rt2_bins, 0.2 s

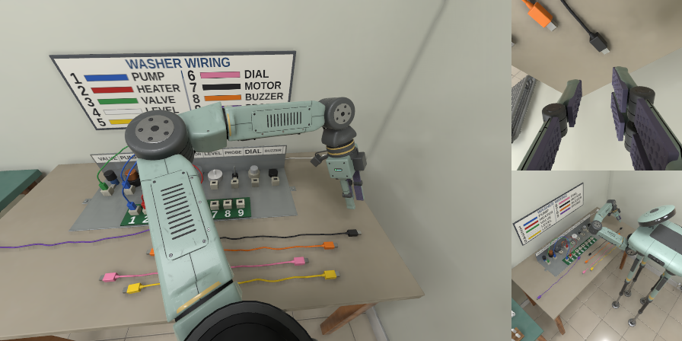R 555 -303 144, -31 -35 -88, 76 -66 0, 29. Base. Head -5 42. Camera 239 -8 553, 74 -6 -67, -9 -100 0

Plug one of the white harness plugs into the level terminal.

0 128 128 128 128 128 128 193 138 110 128 128 128
